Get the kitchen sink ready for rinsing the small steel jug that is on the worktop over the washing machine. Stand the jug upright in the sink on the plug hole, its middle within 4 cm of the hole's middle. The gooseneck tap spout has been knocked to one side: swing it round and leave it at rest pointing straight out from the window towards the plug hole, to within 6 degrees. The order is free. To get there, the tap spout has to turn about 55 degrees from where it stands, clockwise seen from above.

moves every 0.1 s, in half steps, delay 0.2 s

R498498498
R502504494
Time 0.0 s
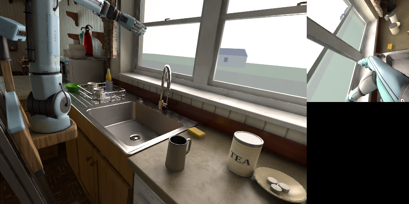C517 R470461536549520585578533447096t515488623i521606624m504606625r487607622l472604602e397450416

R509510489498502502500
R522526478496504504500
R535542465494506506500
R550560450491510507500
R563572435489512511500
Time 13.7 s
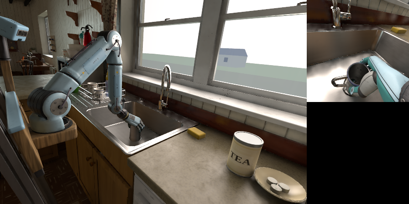C517 R474628506503589545600500494063t516509624i522586625m504587625r487583621l472582610e438490479

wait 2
R498498498t500525497i498486499m501491499r502496500
Rt500508500i499495500m500497500r501499500
Rt500499500i500501500m500501500r500501500
Rl500501500
Ri500501500m500501500r500501500l500502500
Rt500501500i500501500m500501500r500501500l500502500
Rt500498500i500503500m500503500r500504500l500503500
Rt500493500i500507500m500506500r500508500l501505500
Rt499489499i499509500m500509500r500510500l501507498
Rt499490499i499509500m500510500r500510500l500509497
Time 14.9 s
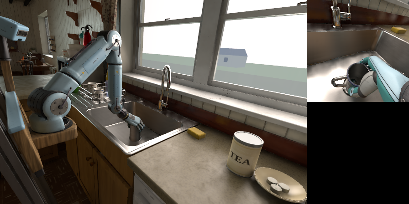C517 R474628506503589545600500494069t516506624i522589625m504590625r487585621l472585610e438489479

Rt500493500i500507500m500508500r500508500l499510496
Rt500497500i500503500m500504500
Ri500499500m501500500l500504498
Rt500501500
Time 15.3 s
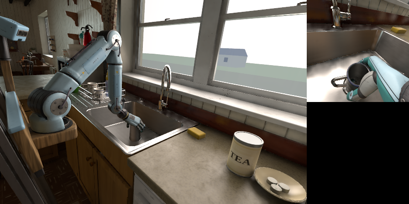C517 R474628506503589545600500494092t515494624i521601625m504601625r487598622l472596607e438489479

Rm500498500
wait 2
R500486494
R501472488
R506446478
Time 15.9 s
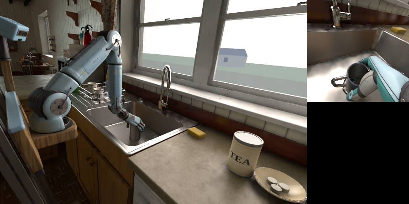C517 R474628506503589545600500494091t515494624i521600625m504600625r487600622l472600605e438489479

R510422471
R523398464
R535380459
R551372460
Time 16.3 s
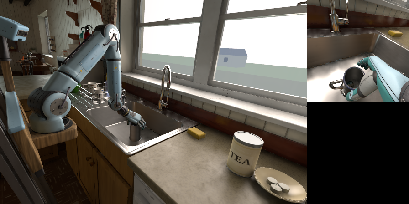C517 R476620502503589545600500494091t515494624i521600625m504600625r487600622l472600605e436483473

R563372461
R577378466500498500500
R589384469
R597390471
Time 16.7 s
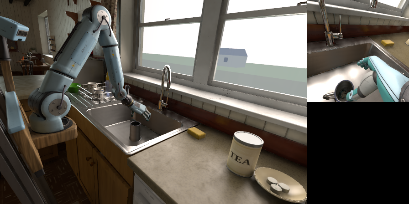C517 R484600497503589545600500494091t515494624i521600625m504600625r487600622l472600605e430468456

R602392472500498500500
R604394472
R604394472500496498500
R602394472
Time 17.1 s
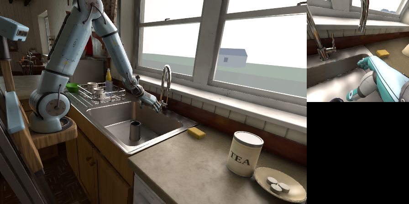C517 R499583492502589545600500495091t515494624i521600625m504600625r487600622l472600605e426460441

R600392474500496498500
R594386483
R582380498
R560376529500498500500
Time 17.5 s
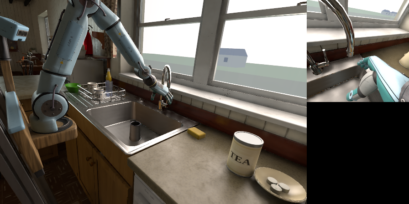C517 R516567489502589545600500497091t515494624i521600625m504600625r487600622l472600605e427457430

R536378555
R508390575502498500500
R488406583e472496522
R476426578
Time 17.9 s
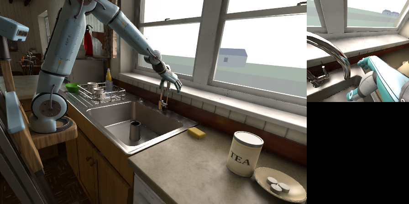C517 R526548493501589545600500498091t515494624i521600625m504600625r487600621l472600605e426456426

R473442568
R478458552
R483472535
R490484519
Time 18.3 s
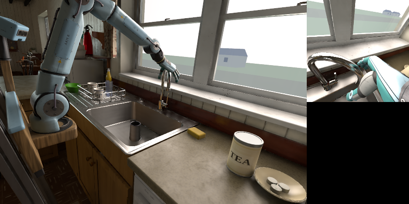C517 R523537504501589546600500498091t515494624i521600625m504600625r487600621l472600605e421456430

hold
R496494504
hold
hold
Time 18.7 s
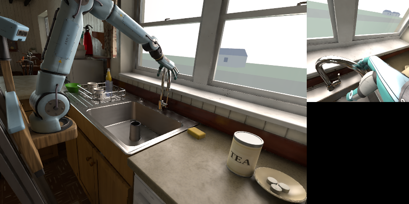C517 R521534509501589546600500498091t515494624i521600625m504600625r487600621l472600605e420456431

hold
R492498499
R484498499500498500500
R474500498
R464498495
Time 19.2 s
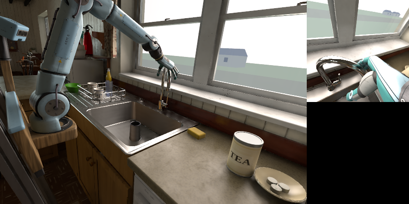C517 R521534509501589546600500498091t515494624i521600625m504600625r487600621l472600605e420456431

R456498495500498500500
R450498492
R442500492500496500500
R432498493502494500500
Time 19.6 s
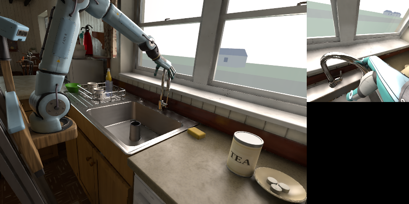C517 R515534508500589546600500499092t515494624i521600625m504600625r487600621l472600605e417455429

R422498496502494500500
R416498499502494500500
R411498507502492500500i500499500
R413498515502492500500
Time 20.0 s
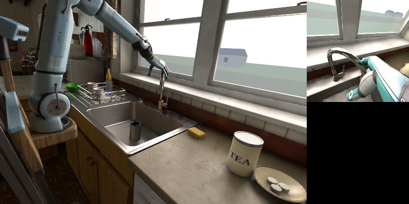C517 R505534507499589546600500502092t515494624i521600625m504600625r487600621l472600605e411453425

R416498522502492500500
R424498526502494500500
R434500527502494500500i500498501
R444498528
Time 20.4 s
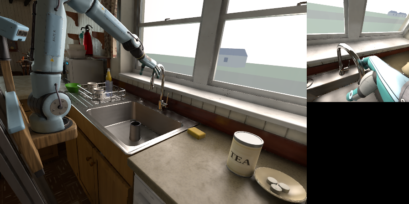C517 R492534510497588547600500506092t515494624i521600625m504600625r487600621l472600605e405451419

R454500525
R462498523
R473498518500498500500
R481498513
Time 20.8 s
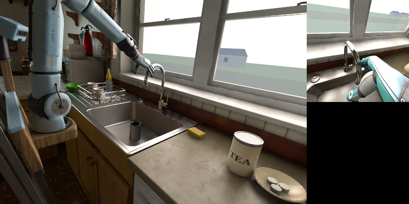C517 R483534514496588548600500508091t515494624i521599626m504600625r487600621l472600605e402451417

R487498507
hold
hold
hold
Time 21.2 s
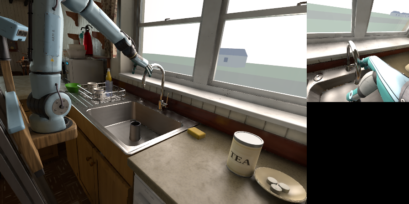C517 R480534516496588548600500509091t515494624i521599626m504600625r487600621l472600605e402451417

hold
R505496488i500500499
R512492477
R520484455
R525478436i500501500
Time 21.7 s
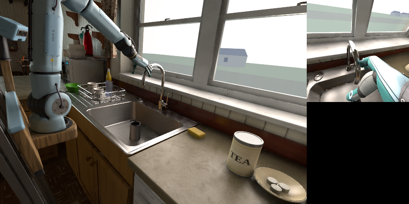C517 R480534515496588548600500509091t515494624i521599625m504600625r487600621l472600605e402451417

R525470414
R522464395
R514462393
R508462396
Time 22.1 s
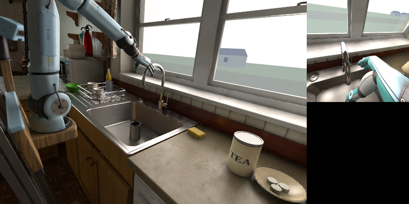C517 R484530505496588548600500509091t515494624i521600625m504600625r487600621l472600605e400450412

R501468410
R500472426
R498480444
R497486460
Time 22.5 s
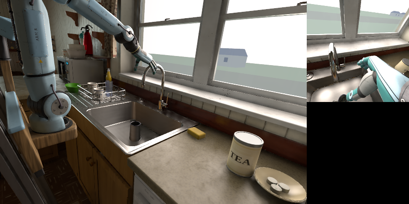C517 R486525489496588548600500509091t515494624i521600625m504600625r487600621l472600605e394450400

R498490476
hold
hold
hold
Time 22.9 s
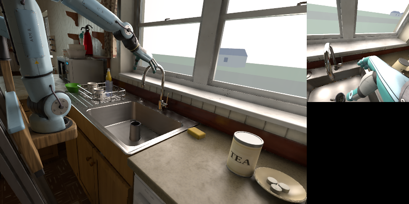C517 R486523483496588548600500509091t515494624i521600625m504600625r487600621l472600605e392451394

hold
hold
hold
hold
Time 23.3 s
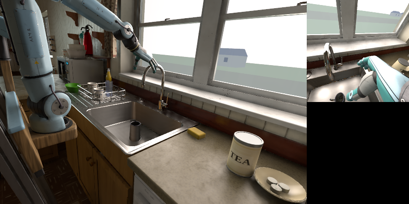C517 R486523483496588548600500509091t515494624i521600625m504600625r487600621l472600605e392451393

hold
hold
hold
hold
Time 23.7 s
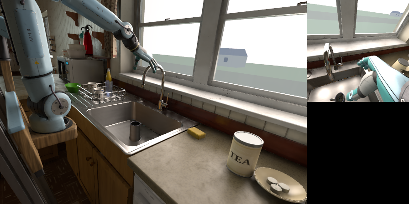C517 R486523483496588548600500509091t515494624i521600625m504600625r487600621l472600605e392451393

done
